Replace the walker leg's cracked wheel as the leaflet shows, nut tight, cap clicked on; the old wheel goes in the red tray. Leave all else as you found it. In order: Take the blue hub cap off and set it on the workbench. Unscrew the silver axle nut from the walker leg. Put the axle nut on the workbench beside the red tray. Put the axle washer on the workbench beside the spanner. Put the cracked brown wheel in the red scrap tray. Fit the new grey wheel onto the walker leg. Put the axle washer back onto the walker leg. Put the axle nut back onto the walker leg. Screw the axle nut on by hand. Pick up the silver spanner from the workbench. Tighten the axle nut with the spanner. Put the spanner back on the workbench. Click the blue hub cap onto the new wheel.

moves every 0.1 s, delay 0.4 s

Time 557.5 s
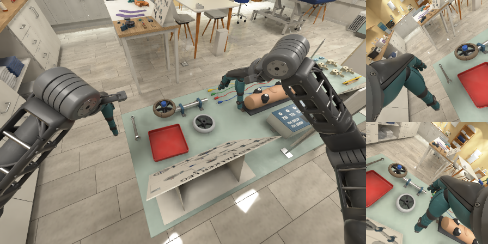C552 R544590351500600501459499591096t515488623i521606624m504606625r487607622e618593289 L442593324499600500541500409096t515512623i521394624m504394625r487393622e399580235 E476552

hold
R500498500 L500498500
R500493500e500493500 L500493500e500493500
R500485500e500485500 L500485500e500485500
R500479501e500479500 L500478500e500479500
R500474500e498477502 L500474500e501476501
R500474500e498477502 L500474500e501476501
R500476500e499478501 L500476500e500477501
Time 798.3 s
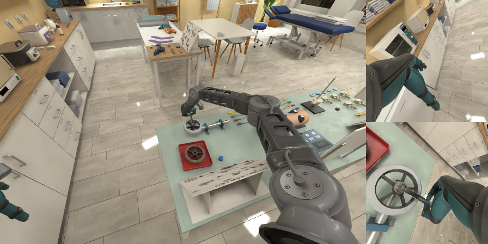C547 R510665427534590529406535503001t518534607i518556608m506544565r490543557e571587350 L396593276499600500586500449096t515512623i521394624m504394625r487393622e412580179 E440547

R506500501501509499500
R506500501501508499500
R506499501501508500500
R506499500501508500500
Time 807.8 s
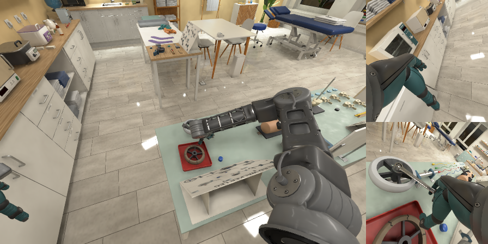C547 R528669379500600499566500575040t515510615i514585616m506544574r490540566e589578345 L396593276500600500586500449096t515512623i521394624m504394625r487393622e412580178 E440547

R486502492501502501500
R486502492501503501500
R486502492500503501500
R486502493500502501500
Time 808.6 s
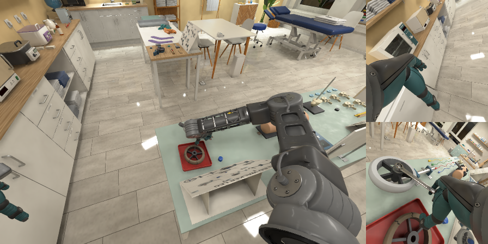C547 R525669378501600499574500567039t515510615i515585615m506544575r490540566e585583346 L396593276500600500586500449096t515512623i521394624m504394625r487393622e412580178 E440547

Ri501490499
R494502496i501491499
R494502495501500501500i501492499
R493503494501501501500i501493499m501500500
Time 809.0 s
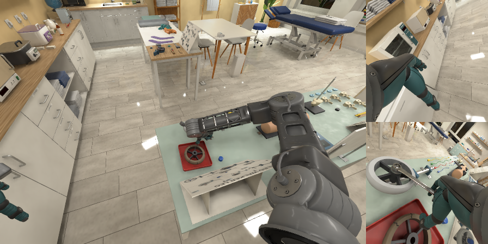C547 R527669378501600499575500567036t515510615i516579615m506544574r490540566e587581346 L396593276500600500586500449096t515512623i521394624m504394625r487393622e412580179 E440547

R492503493500502501500i500494500
R492503493500502501500
R492504492i500493500m500499499
R491504491501502501500i500493499
R491504491i499492499
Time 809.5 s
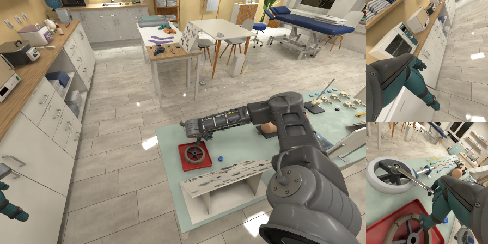C547 R526670378500600500576500565038t515510615i516581616m506544575r490540566e586582346 L396593276500600500586500449096t515512623i521394624m504394625r487393622e412580178 E440547

R491504491500502501500
R491505491500502501500
R490505491500503501500
R489504490500503501500i499488499
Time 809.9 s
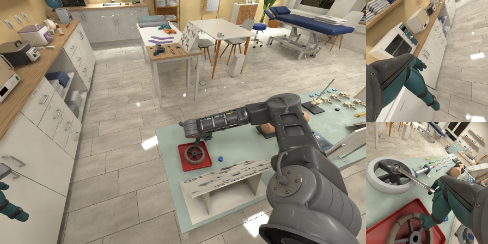C547 R525670377500600500578500563040t515510615i516586616m506544575r490540566e585583346 L396593276500600500586500449096t515512623i521394624m504394625r487393622e412580178 E440547

R489504490500502501500
R490504491500502501500
R490504491500503501500i499487499
R489504491
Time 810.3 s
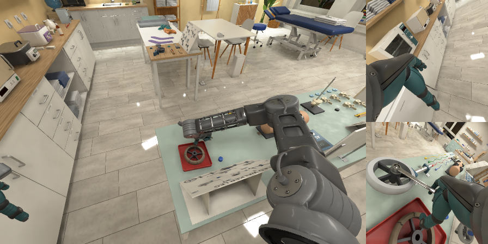C547 R524670377500600500580500559040t515510615i516586616m506544575r490540566e584585346 L396593276500600500586500449096t515512623i521394624m504394625r487393622e412580178 E440547

R489505490501502501500i499486499m500499498
R489504491501503501500
R489504491500503501500
R489504491500503501500i500486498
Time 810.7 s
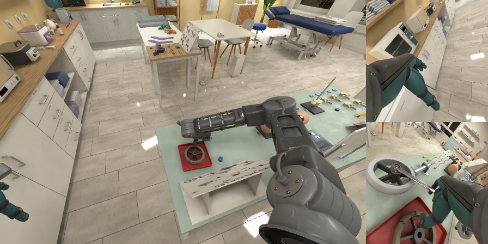C547 R523670377500600500582500557040t515510615i515586616m506544575r490540566e583587346 L396593276500600500586500449096t515512623i521394624m504394625r487393622e412580178 E440547

R488504491i500485498m500499499
R488504491500502501500
R488504491500503501500
R489504492501503501500
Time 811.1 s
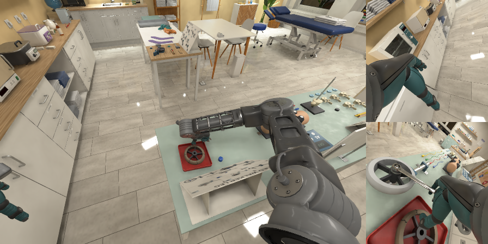C547 R522670376500600500585500553040t515510615i515586616m506543574r490540566e582588346 L396593276500600500586500449096t515512623i521394624m504394625r487393622e412580178 E440547

R490504492i500485498
hold
R491504492
Ri499485499m500499500
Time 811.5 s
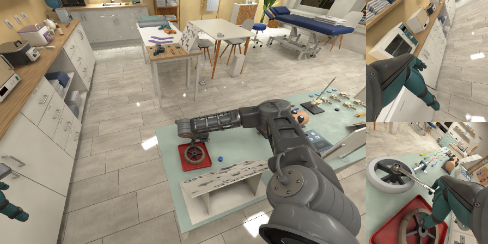C547 R524673371500600500587499550039t515510615i515585615m506543574r490540566e584593341 L399596271500600500586500449096t515512623i521394624m504394625r487393622e416583173 E440547

Rm499500500
R489504492i500484499m500501500
R488504492500500501500
R488504491500501502500
R488504491
R487504491m500500501
